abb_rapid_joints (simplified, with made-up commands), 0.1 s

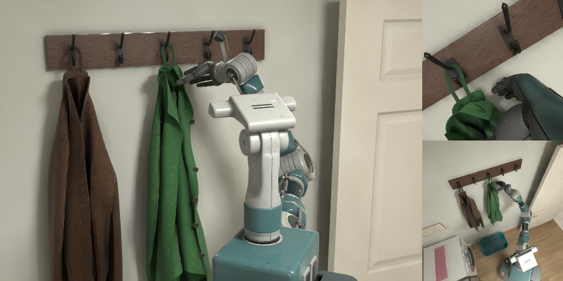R joints 134 77 -71 90 -124 84 -85, 475 -523 1718, 92 16 -35, 20 -97 10, 87, tips 15 -3 124, 21 97 125, 4 102 125, -12 102 122, -28 102 104. Torso joints 912. Camera -281 992 1942, 39 -89 -24, -92 -40 -1
MoveAbsJ [133.9,77.3,-71.2,89.8,-123.8,84.4,-84.7], v10, fine, tool0;
g_MoveTo 87.1;
Set_thumb [14.9,-2.7,124.1];
Set_index [21.0,97.1,125.3];
Set_middle [4.3,101.7,125.1];
Set_ring [-12.4,102.2,121.9];
Set_little [-28.0,101.7,103.8];
Set_torso [912.2];

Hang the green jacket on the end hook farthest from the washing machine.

MoveAbsJ [131.7,75.1,-71.8,87.6,-125.1,81.9,-83.2], v200, fine, tool0;
g_MoveTo 76.2;
Set_thumb [14.9,4.3,124.0];
Set_index [21.0,91.2,125.3];
Set_middle [4.3,96.7,125.1];
Set_ring [-12.4,98.2,121.9];
Set_little [-28.0,98.7,105.8];
